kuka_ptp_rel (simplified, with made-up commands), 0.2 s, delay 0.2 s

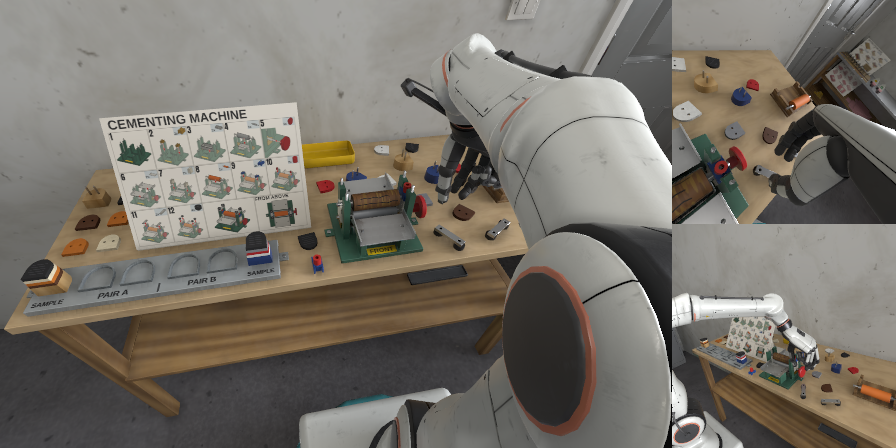R joints 17 -9 111 -45 70 38, 499 -198 145, -5 11 -99, 42 -90 -12, 33, tips 21 39 177, 33 93 178, 9 93 178, -14 59 91, -31 57 82. Torso joints 320. Base. Head -10 46. Camera 19 142 588, 69 -12 -72, -17 -99 0

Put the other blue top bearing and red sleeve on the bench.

PTP_REL {A1 -1.10, A2 4.98, A3 -6.87, A4 1.12, A5 9.02, A6 4.39}
GRIP(32.3)
